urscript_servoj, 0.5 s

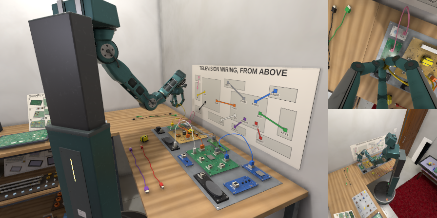R joints 31 33 93 46 -94 130, 591 -170 972, 19 9 -98, -80 -57 -21, 6, tips 0 -4 149, 13 8 151, -13 7 151. Torso joints 700. Base. Camera -535 -575 1294, 87 39 -28, 40 -92 -5
servoj([0.5407, 0.5737, 1.6187, 0.8007, -1.6330, 2.2614])
rq_move(244)
set_thumb([0.000, -0.004, 0.149])
set_index([0.013, 0.008, 0.151])
set_middle([-0.013, 0.007, 0.151])
set_torso([0.700])
set_base([0.000, 0.000, 0.0000])

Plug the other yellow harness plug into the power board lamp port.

servoj([0.4921, 0.6820, 1.3374, 0.4047, -1.8104, 2.1181])
rq_move(228)
set_thumb([0.000, -0.003, 0.149])
set_index([-0.020, -0.010, 0.124])
set_middle([0.020, -0.010, 0.124])
set_base([0.000, 0.000, -0.0006])
